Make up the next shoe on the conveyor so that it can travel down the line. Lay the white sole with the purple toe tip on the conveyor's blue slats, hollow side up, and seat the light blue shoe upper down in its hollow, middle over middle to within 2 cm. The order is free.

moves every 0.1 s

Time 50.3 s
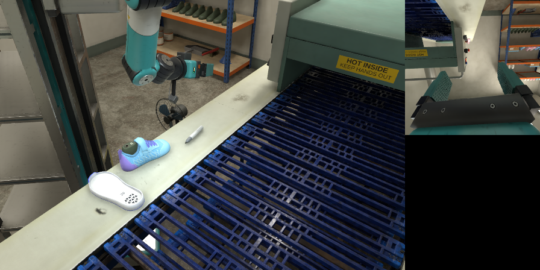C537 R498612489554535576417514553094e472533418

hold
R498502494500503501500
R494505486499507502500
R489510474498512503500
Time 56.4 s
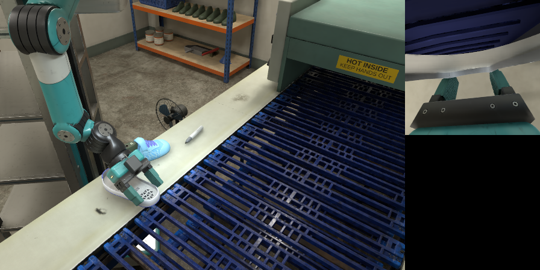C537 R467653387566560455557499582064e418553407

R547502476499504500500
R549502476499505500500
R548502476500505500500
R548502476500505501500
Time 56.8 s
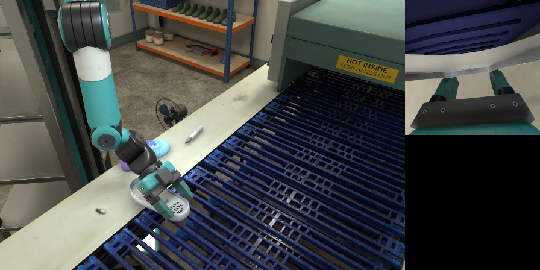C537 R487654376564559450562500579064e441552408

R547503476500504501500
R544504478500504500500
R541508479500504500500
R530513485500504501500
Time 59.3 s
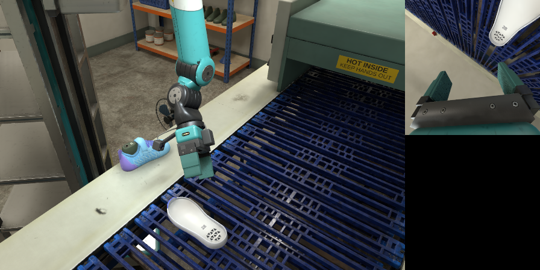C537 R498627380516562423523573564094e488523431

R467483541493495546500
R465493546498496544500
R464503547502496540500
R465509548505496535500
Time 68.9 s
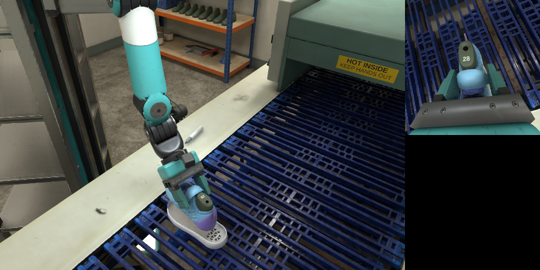C537 R498648375546572448426500433057e465535413

R516507483501485499500
R507509493
R502507500
R500503501500499500500
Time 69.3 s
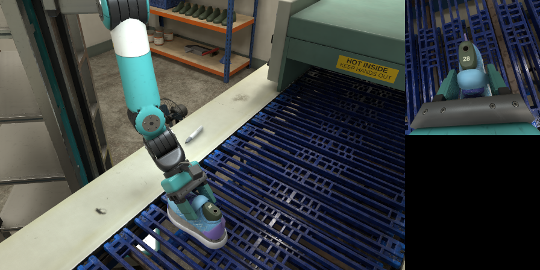C537 R501651372551572453432501426057e460541412

hold
R500500500500500500500
hold
hold
hold
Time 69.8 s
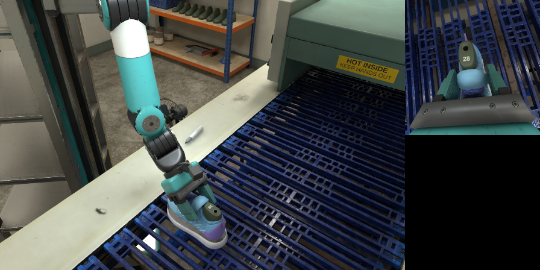C537 R501652372551572453433500426057e460541412

R500501501
R500503501
R500505502500499500500
R500505501
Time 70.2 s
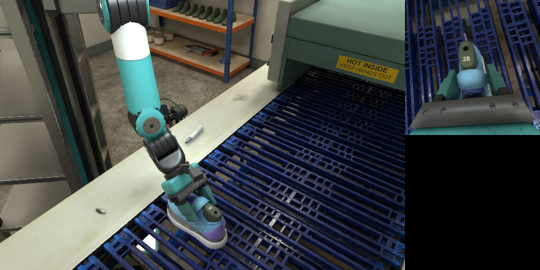C537 R501653372552572454433500426057e460543412

R501503499
R502502498
R503501498
R502501498499500499500
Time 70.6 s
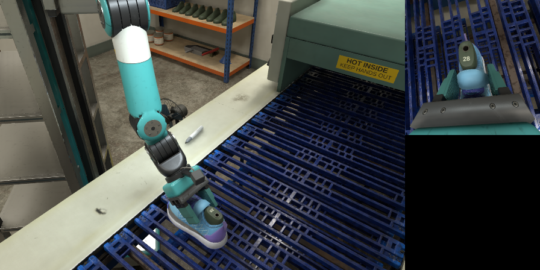C537 R502655371552572454433500425057e460545413

R501501500498500498500
R499502501497500497500
R498503502497500496500
R497504502497500496500
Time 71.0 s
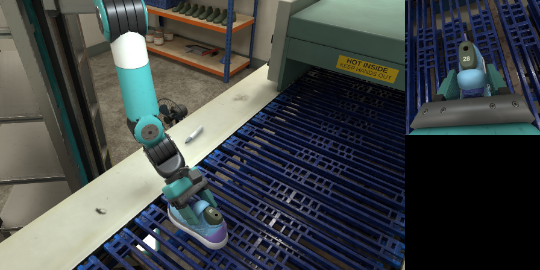C537 R502656372555568451433500425057e459548413

R498504502497500497500
R499503501497500498500
hold
R499500500500500499500
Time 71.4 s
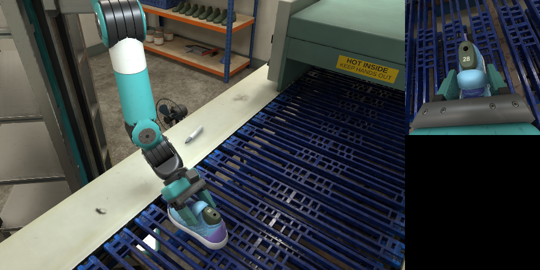C537 R501657372557565449433499425057e458551413

R500499500501500500500
hold
hold
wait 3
R500501500
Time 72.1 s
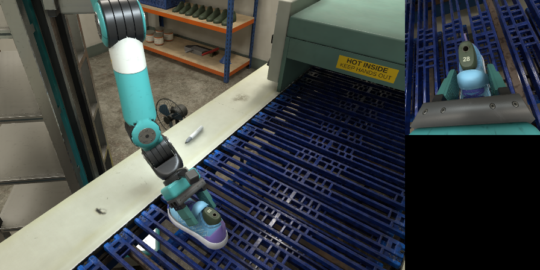C537 R501657372557565449433500425056e458551413

R500502500
R500504500
R500505501
hold
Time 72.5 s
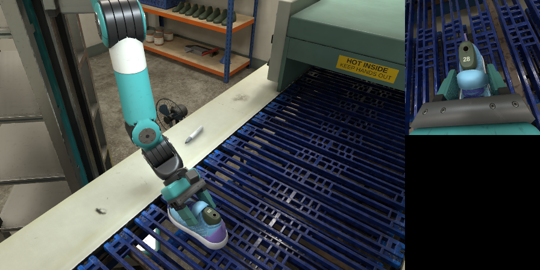C537 R501657372556565449433499425056e458551413

hold
R500503501501500500519
R500501501501500500538
R501500500
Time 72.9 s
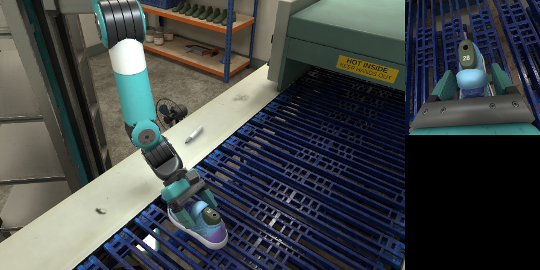C537 R501658372557565450433500425083e457551413

hold
hold
R499498501
R497491503
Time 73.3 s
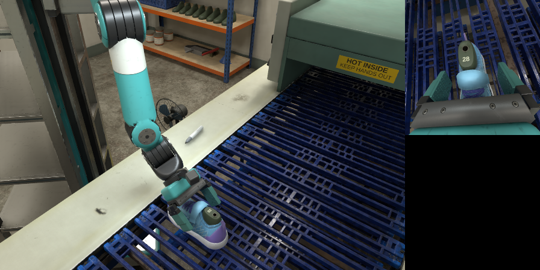C537 R501657372557565450433500425094e458551413

R493482505
R489472509
R486466512
R484462514
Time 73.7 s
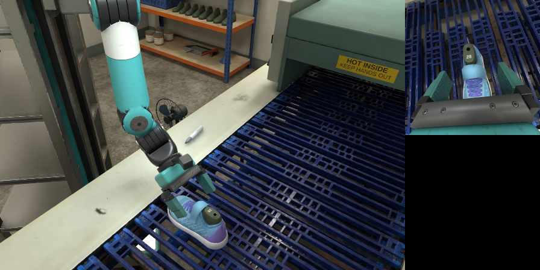C537 R497647376557565449433500425094e456539410

R483462515
R483463515
R485468514
R488476510
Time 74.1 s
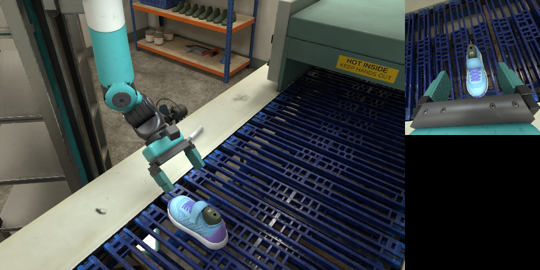C537 R491633381557565450433500425094e451524407

R492484507
R497494503
hold
R500500500
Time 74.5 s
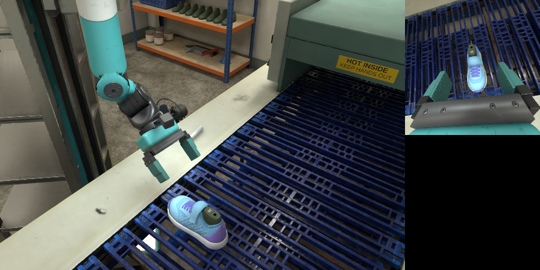C537 R488628383557565450433500425094e449520406

hold
hold
hold
hold
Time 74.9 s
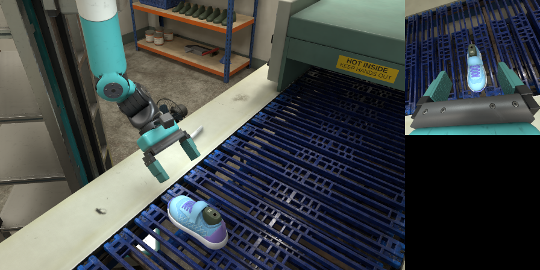C537 R488627383557565450433500425094e449520406

hold
hold
hold
hold
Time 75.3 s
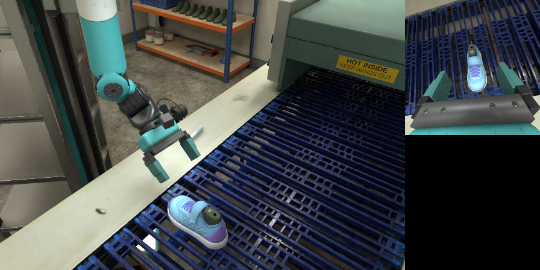C537 R488627383557565450433500425094e449520406

done
